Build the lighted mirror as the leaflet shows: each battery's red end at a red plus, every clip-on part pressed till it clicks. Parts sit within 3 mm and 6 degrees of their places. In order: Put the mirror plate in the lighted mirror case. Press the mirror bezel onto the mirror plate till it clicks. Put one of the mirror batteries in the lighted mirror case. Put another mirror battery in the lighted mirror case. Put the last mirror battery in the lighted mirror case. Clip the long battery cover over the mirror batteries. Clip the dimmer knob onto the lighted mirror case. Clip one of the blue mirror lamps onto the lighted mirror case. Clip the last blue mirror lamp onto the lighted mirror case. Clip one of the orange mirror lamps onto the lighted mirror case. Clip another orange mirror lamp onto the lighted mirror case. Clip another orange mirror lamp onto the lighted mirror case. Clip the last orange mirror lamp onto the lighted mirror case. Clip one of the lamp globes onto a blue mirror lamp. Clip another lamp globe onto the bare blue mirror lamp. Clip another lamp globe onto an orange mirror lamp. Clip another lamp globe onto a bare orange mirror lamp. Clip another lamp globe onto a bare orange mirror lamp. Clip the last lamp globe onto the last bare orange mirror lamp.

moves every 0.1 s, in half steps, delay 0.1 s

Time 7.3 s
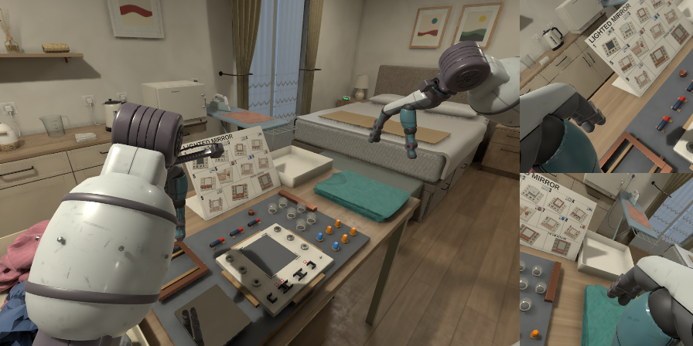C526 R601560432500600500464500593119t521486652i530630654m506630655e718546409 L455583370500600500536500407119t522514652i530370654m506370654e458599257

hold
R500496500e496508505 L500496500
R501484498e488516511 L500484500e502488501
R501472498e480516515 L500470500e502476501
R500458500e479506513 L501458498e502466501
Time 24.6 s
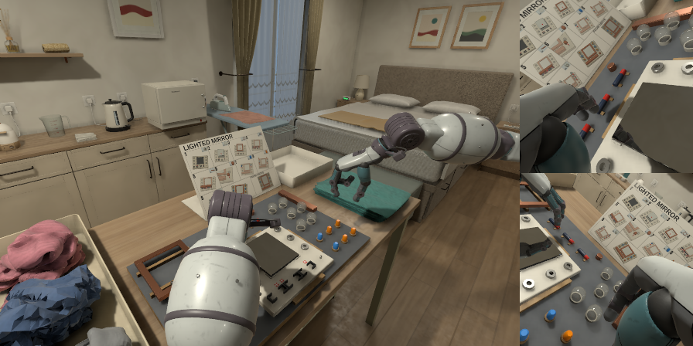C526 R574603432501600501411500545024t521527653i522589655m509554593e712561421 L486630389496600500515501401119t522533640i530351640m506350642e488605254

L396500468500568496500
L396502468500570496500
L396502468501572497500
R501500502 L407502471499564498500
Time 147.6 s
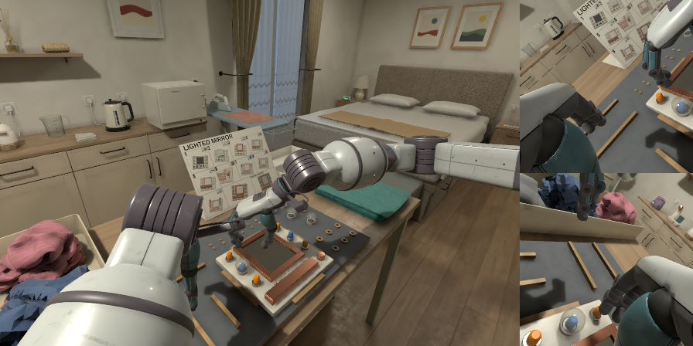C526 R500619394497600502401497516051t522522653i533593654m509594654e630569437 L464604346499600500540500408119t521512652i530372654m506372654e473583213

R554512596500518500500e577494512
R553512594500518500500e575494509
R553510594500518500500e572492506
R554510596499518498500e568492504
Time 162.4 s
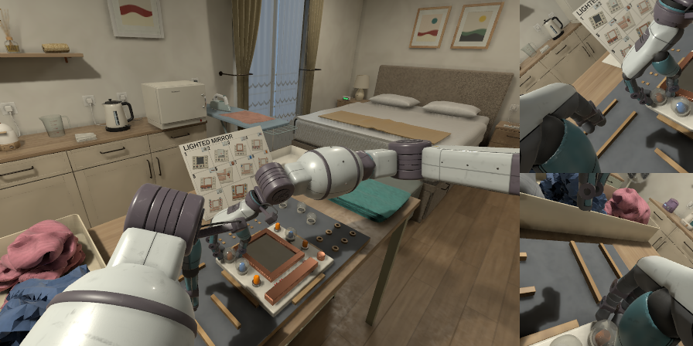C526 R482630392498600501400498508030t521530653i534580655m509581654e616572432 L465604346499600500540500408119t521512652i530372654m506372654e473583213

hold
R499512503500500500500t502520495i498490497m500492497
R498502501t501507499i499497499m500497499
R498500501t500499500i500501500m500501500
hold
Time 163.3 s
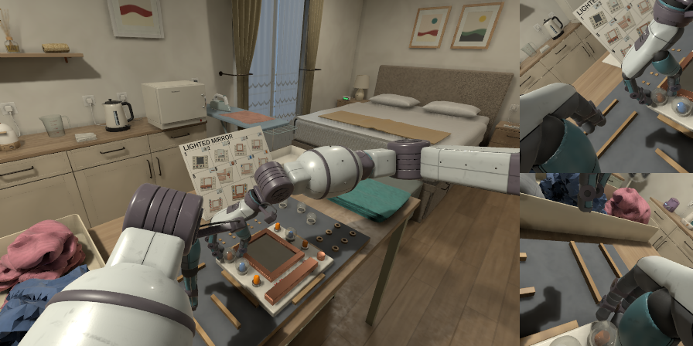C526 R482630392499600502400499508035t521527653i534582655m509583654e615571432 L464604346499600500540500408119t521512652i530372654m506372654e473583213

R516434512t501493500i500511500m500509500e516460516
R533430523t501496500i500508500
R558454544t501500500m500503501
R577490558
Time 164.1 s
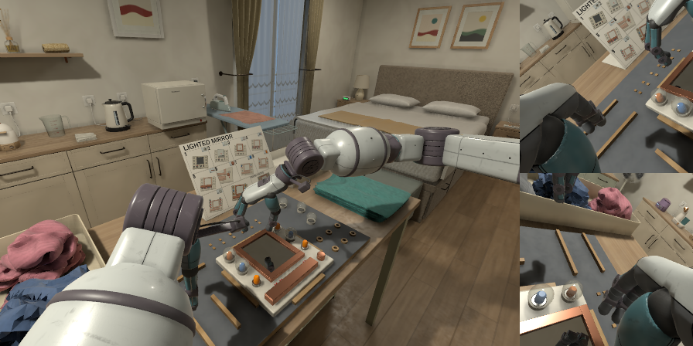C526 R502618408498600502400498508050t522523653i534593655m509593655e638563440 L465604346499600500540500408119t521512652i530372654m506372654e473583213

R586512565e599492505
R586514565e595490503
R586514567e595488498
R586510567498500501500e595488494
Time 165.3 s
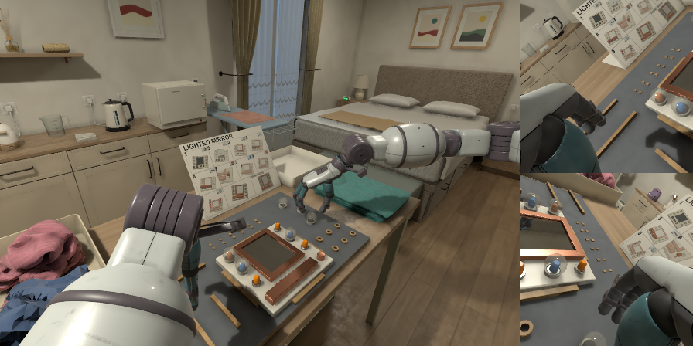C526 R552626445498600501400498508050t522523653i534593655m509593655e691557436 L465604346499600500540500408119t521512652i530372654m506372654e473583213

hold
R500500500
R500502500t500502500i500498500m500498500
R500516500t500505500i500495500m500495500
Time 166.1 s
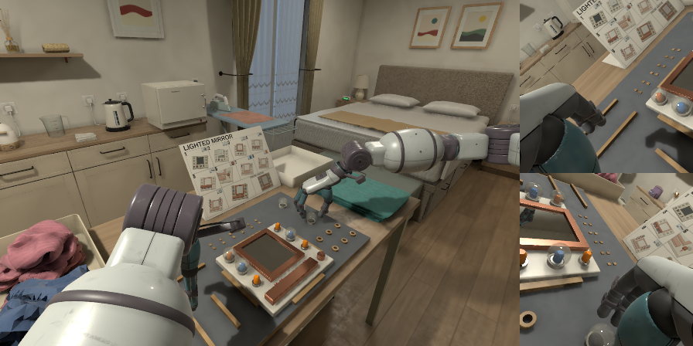C526 R552632445498600501400498508039t522528653i534587655m509587655e690559436 L464604346499600500540500408119t521512652i530372654m506372654e473583213

Rt499503500i500495500m500495500
Rt499503500i500495500m500494500
Rt500499500i500494500m500500499
Rt500504499i499498499m500498498
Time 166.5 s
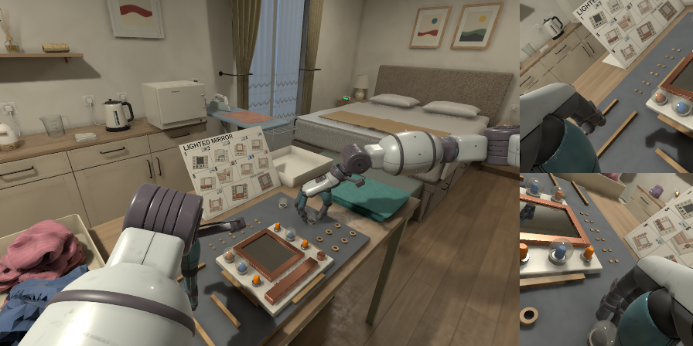C526 R552634445498600501400498508033t521529653i534582655m509582655e690560436 L464604346499600500540500408119t521512652i530372654m506372654e473583213

Rt501512498i499496499m500495498
Rt501515497i499496498m500494498
hold
R500498500t501516497i499492498m500492498
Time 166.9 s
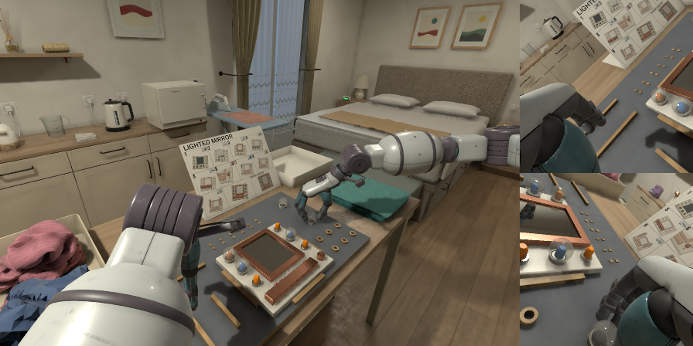C526 R552634445498600501400498508031t522530653i534581655m509582654e690560436 L464604346499600500540500408119t521512652i530372654m506372654e473583213

R498482501t502517496i499491498m500491497
R494464497500502500500t502518496
R467454481500506500500m500491497
R440454465500510500500t501518496e447494515
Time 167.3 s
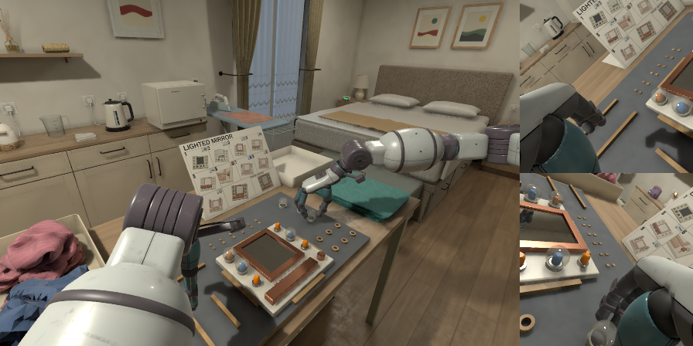C526 R551629445498600501400498510030t522531653i534581655m509581654e690559436 L464604346499600500540500408119t521512652i530372654m506372654e473583213

R421454456500514500500t501519495i498491497m499490496e428496519
R418454454502516499500t501521495i498490497e423498517
R418456454502516499500t502523494i498489497m499488496e417502515
R421456454500514500500t502526493i498488497m500488496e414500513
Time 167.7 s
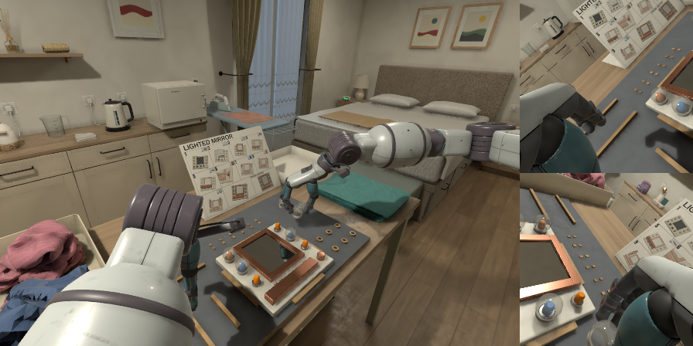C526 R535620436499600501402498520030t522531653i534581654m508581654e677559439 L464604346499600500540500408119t521512652i530372654m506372654e473583213

R428474460500512500500e421506509
R438492465500512500500e429510504
R461520478e456516499
R484534491e482518496
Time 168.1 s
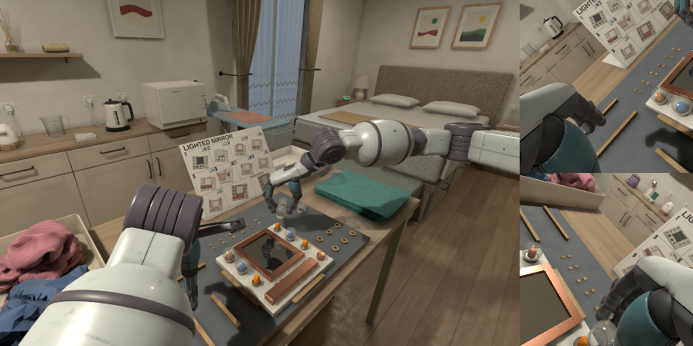C526 R520616428499600501404499529029t522531653i534581655m509581654e661560441 L464604346499600500540500408119t521512652i530372654m506372654e473583213

R499544498501500502500e498520496
R502544499
R501534502
R500524500
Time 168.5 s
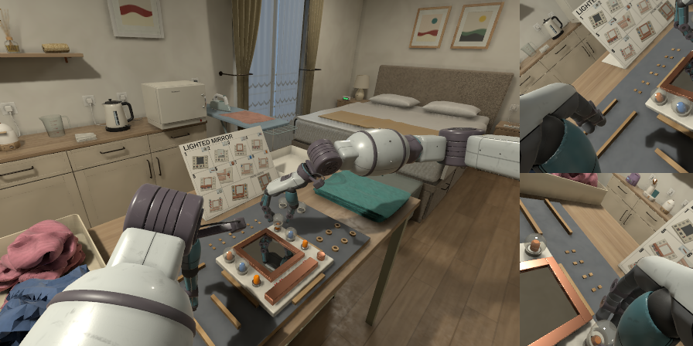C526 R520624427499600501404498529029t522531653i534581655m509581654e658564441 L465604346499600500540500408119t521512652i530372654m506372654e473584213

R500514500
hold
hold
R500500500
hold
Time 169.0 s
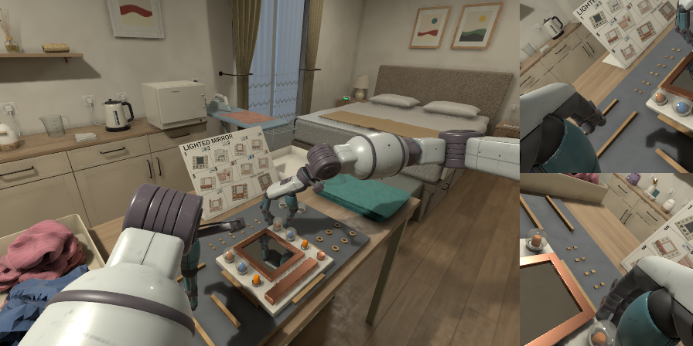C526 R520627427498600501404498529029t522531653i534581655m509581654e659565440 L464604346499600500540500408119t521512652i530372654m506372654e473583213

R498502501502500499500
R499504503501500497500
R500506500
R500508500
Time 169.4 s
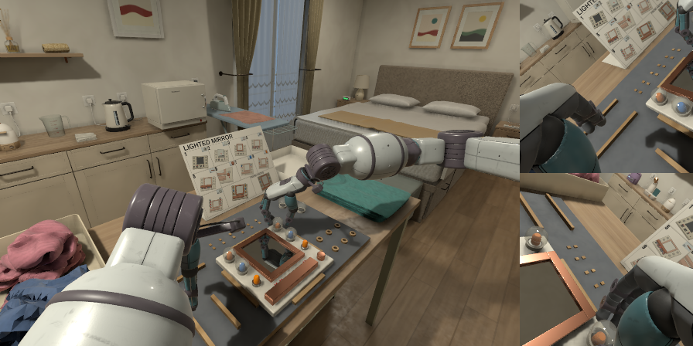C526 R520627428500600502404499529029t522531653i534581655m509581654e658566440 L464604346499600500540500408119t521512652i530372654m506372654e473583213

R500514500
R500520500
R500524500
R501526502
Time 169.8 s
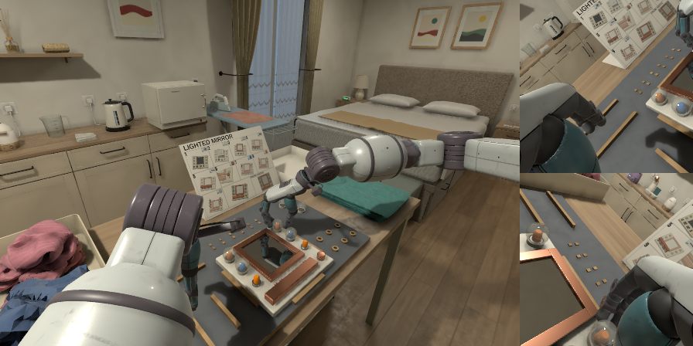C526 R519629428499600502404499529029t522531653i534581655m509581654e658567440 L465604346499600500540500408119t521512652i530372654m506372654e473583213

R501528502
hold
hold
R501512502t501519495i499491497m499491497
R500504500500500500500t500507499i500497499m500497499
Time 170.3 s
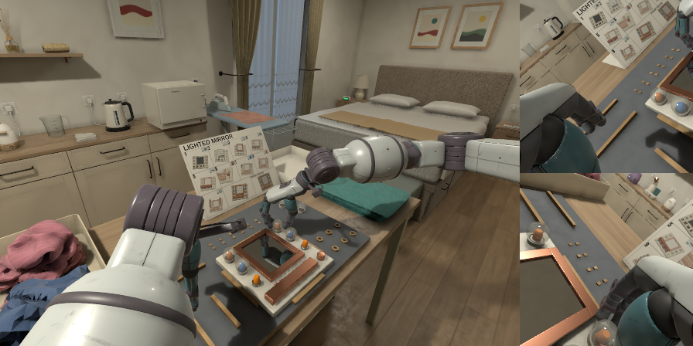C526 R520630427499600502404499529029t522531653i534581655m509581654e658567440 L465604346499600500540500408119t521512652i530372654m506372654e473583213

R500502500t500499500i500501500m501500500
Rm500501500
Rt500499500m500501500
R501500502i500501500m500501500
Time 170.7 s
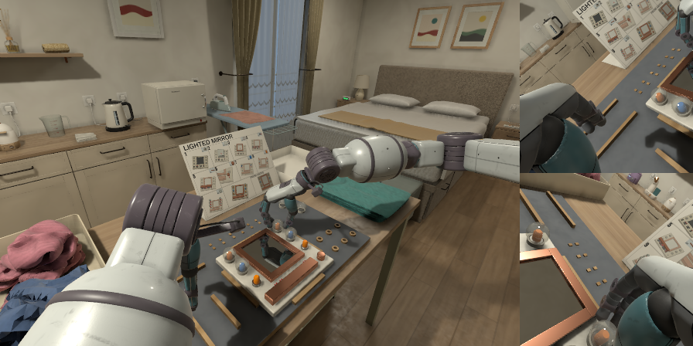C526 R519630427499600502404499529033t522529653i534582655m509582654e658567440 L464604346499600500540500408119t521512652i530372654m506372654e473583213

R502482508t500498500i500503500m500503500e502484504
R504466520500498500500t500494500i499509500m500509500e507474505
R510470556500492500500t500492500i499512500m500511500e518472504
R518490592500486500500t500495500i500508500m500508500e526480502
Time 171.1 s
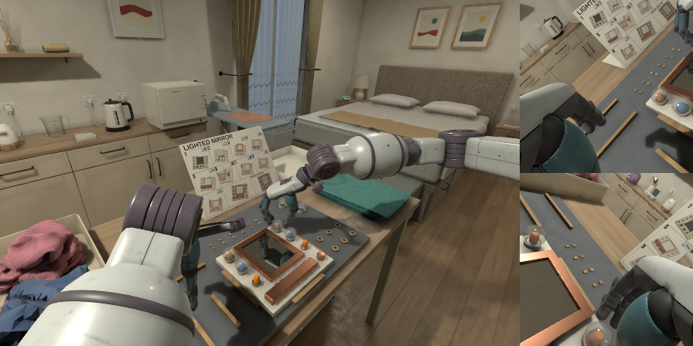C526 R520626429499600502404499528039t522527653i534586655m509586654e659565440 L464604346499600500540500408119t521512652i530372654m506372654e473583213

R523504613500484500500t500499500i500503500m500503500e526486502
R523506617498484501500e523490501
R519502615498486501500e512492500
R519500610500486500500e503496501
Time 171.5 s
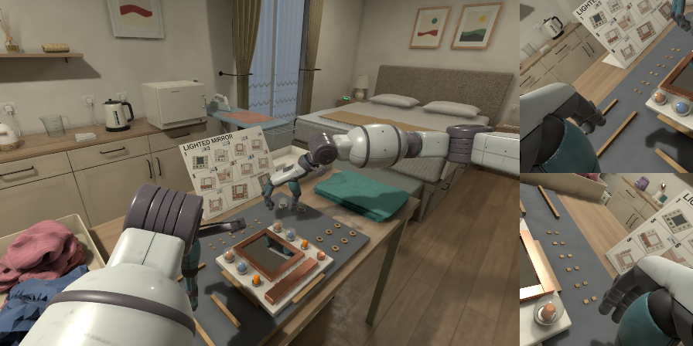C526 R524626450499600501402499517051t522522653i533594655m509593654e664561441 L465604346499600500540500408119t521512652i530372654m506372654e473583213

R518504588500488500500e500498500
R514504563500492500500
R507500535
hold
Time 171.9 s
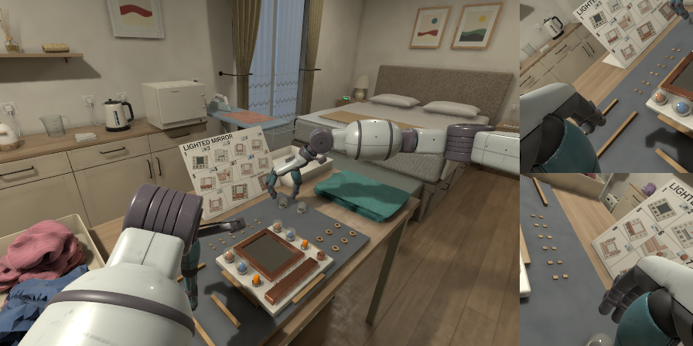C526 R528626469499600500400499509050t522523653i533594655m509593654e663561441 L464604346499600500540500408119t521512652i530372654m506372654e473583213

hold
hold
R500518500t499504500i500496500m500497500
R501534502t499506500i500495500m500495500
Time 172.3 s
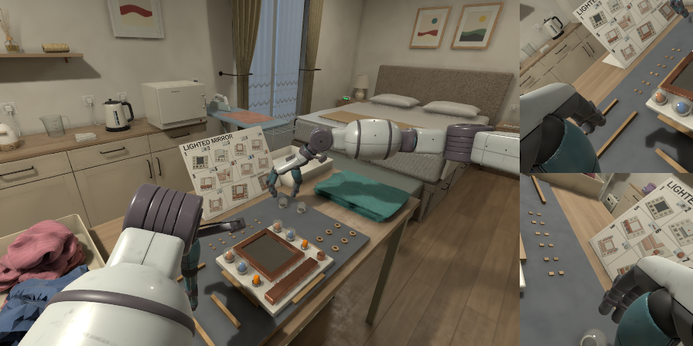C526 R528626471499600501400499509050t522523653i533594655m509593654e663561441 L464604346499600500540500408119t521512652i530372654m506372654e473583213

R501544502i500495500m500495500
R498536501501500502500t500505500i500494500m500495500
R499524498t500504500i500495500m500495500
Rt500504500i500494500m500495500
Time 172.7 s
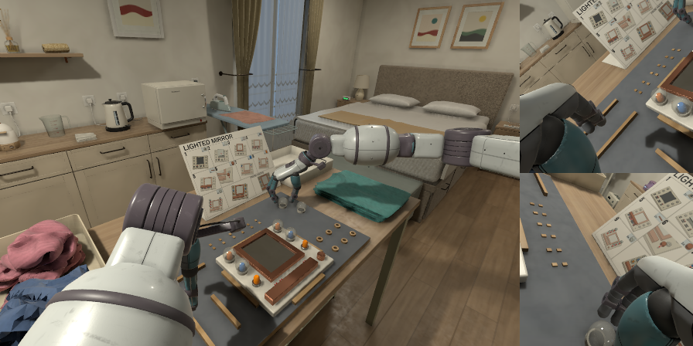C526 R528633471499600501400499509039t521529653i533588655m509588654e663564440 L464604346499600500540500408119t521512652i530372654m506372654e473583213

Rt500501500i500494500m500495500
Rt500499500i500499500m500495500
Rt500504499i500498499m500499499
Rt501513497i499495498m500497498
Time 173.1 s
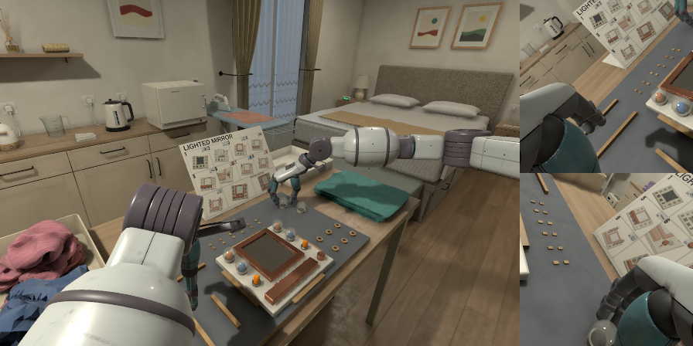C526 R528634471498600501400498509033t521529654i534583655m509583655e663565440 L464604346499600500540500408119t521512652i530372654m506372654e473583213

Rt502520496i499492498m500495498
Rt501515497i499493499m500495499
R500496500t502515496i499492498m500494498
R500478500t502516496i499490497m500492497
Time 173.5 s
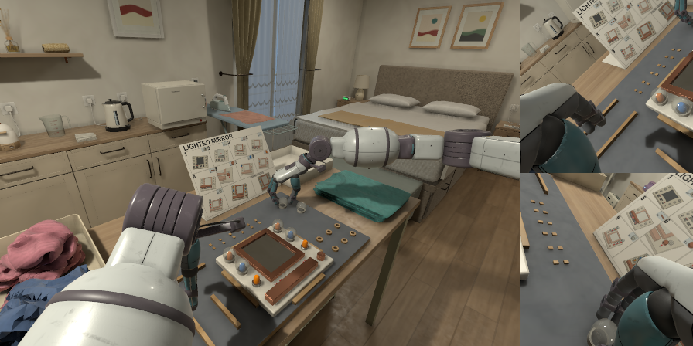C526 R528634471498600501400498509031t521532653i534583655m509583654e663565440 L464604346499600500540500408119t521512652i530372654m506372654e473583213

R498454496500498500500t502518496i499489497m499491497
R494430481500490500500e501470506
R489424458500480500500e497468506
R482446425500466500500t502520495i498489497m500491497e489482504
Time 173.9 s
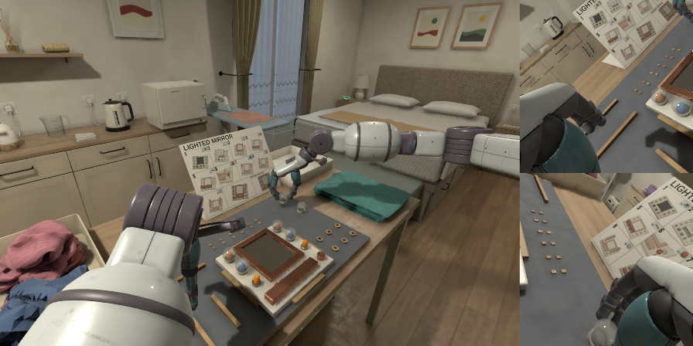C526 R528628470498600501400498508030t521532653i534583655m509582654e663561441 L464604346499600500540500408119t521512652i530372654m506372654e473583213

R476476402500454500500t502523494i498488497m500490497
R471494388499448498500t502525493i498486497m500489496
R471494388499446498500t502526492i498486496m500488496
R470492386499446498500e449508498
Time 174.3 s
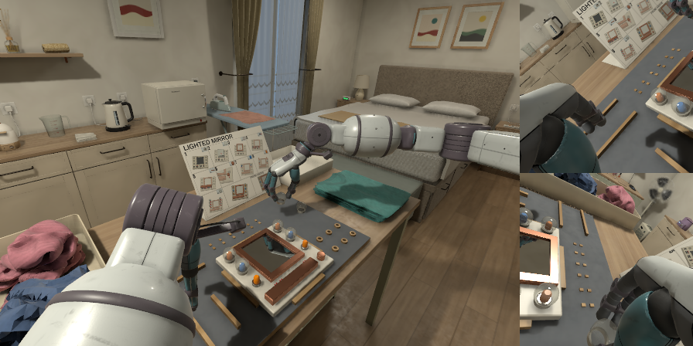C526 R523618451498600501403498476030t521532653i534583655m509582654e659560441 L464604346499600500540500408119t521512652i530372654m506372654e473583213

R472492386499446498500e444506498
R470490386497446499500e436508496
R470494386497448499500e431514494
R471492388499448498500e425510491
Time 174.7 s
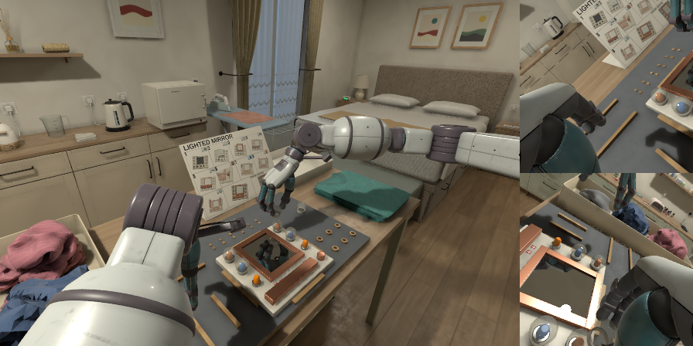C526 R518616430498600501416499445029t521532653i534582655m509582654e649562441 L464604346499600500540500408119t521512652i530372654m506372654e473583213

R473494387499446498500e418510488
R470490386499446498500e413508483
R470492386499448498500e407508480
R470492386499448498500e405504476
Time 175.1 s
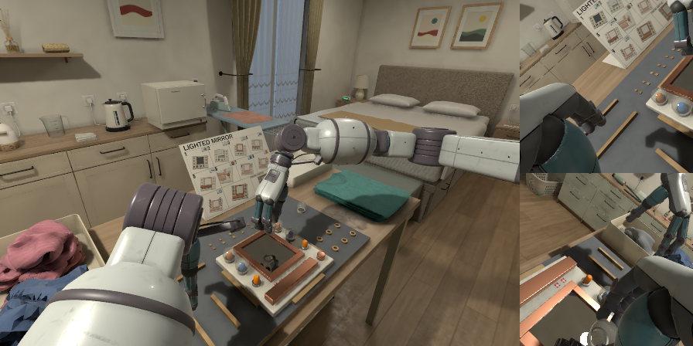C526 R511614404498600500447499415029t521533653i534582655m509582654e633564438 L464604346499600500540500408119t521512652i530372654m506372654e473583213

R471494388499448498500e402504471
R471498393499450498500e404506466
R474506402499454498500e409508463
R482526434499468498500e439514472
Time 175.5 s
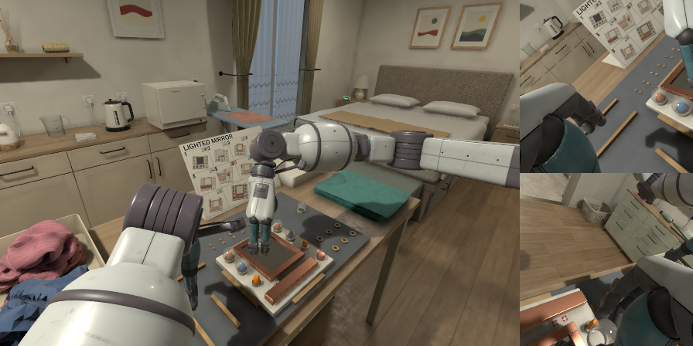C526 R505613381499600499482499402029t521533653i534582655m509582654e613565433 L464604346499600500540500408119t521512652i530372654m506372654e473583213

R491544466500484500500e472522481
R500552491e494526489
R500546500e501522493
R501542502
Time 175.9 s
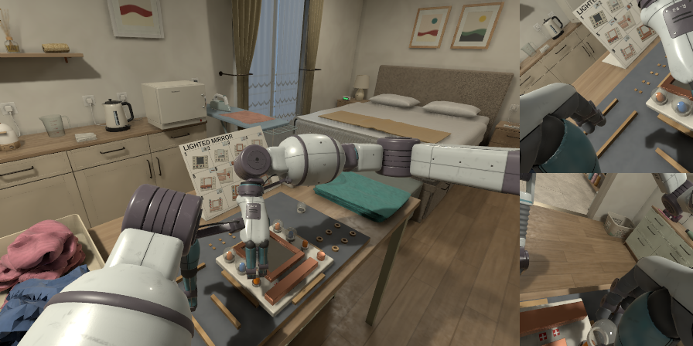C526 R502619371500600499497499400029t521533653i534582655m509582654e605569428 L464604346499600500540500408119t521512652i530372654m506372654e473583213

R499532498
R499516498
hold
hold
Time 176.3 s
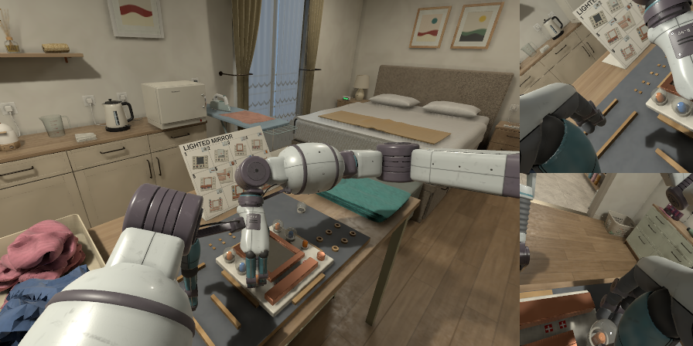C526 R502627371500600499497499400029t521533653i534582655m509582654e605572427 L464604346499600500540500408119t521512652i530372654m506372654e473583213

hold
hold
R498500501499500498500
R499498503
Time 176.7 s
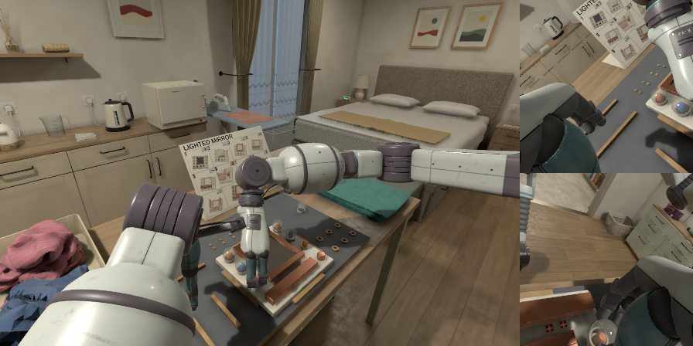C526 R502627371500600499497499400029t521533653i534582655m509582654e605572427 L464604346499600500540500408119t521512652i530372654m506372654e473583213

R499500503
R499502503
R500506500
R500510500
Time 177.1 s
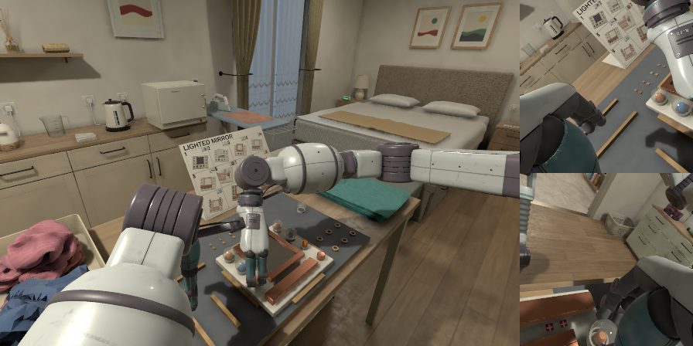C526 R502627372500600499497499400029t521533653i534582655m509582654e605572427 L464604346499600500540500408119t521512652i530372654m506372654e473583213

R500516500
R500520500
R500522500
R501526502
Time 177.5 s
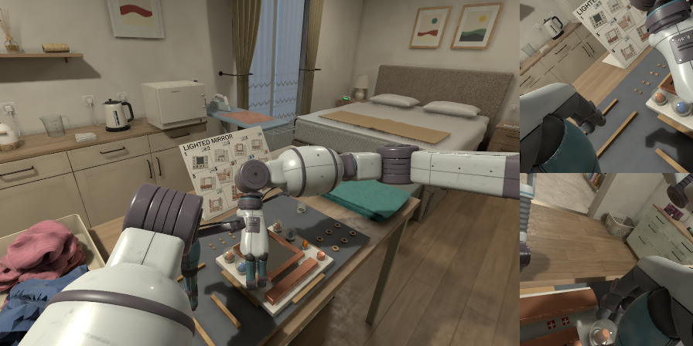C526 R502630372500600498497498400029t521532653i534582655m509582654e605574427 L464604346499600500540500408119t521512652i530372654m506372654e473583213

R501526502
R501524502499500498500
hold
hold
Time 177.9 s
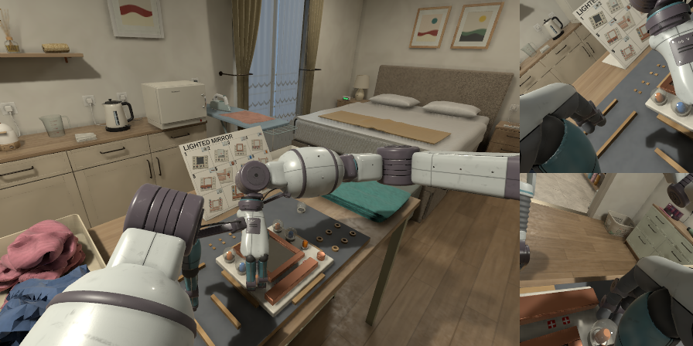C526 R502630371500600498497498400029t521532653i534582654m509582654e605574426 L465604346499600500540500408119t521512652i530372654m506372654e473583213

R500512500t502520495i499490498m499492497
R500504500500500500500t501507499i500497499m500497499e501494502
R500502500t500499500i500501500m501500500
Rm500501500
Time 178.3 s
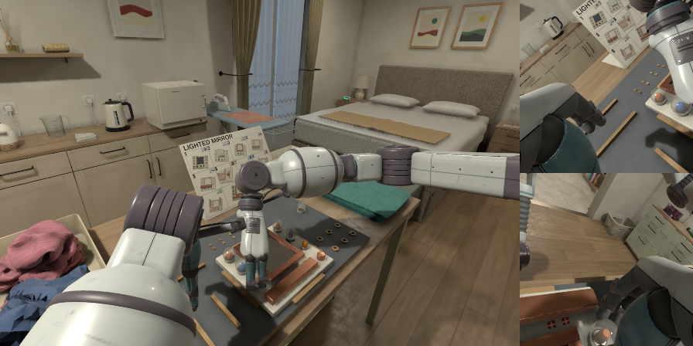C526 R502630371500600498497498400030t521531653i534582654m509582654e605574427 L465604346499600500540500408119t521512652i530372654m506372654e473583213

Rt500499500i499500500
R500500500i500501500m500501500
R500480500t500498500i500503500m500503500
R502454504500502500500t500494500i500508500m500509500
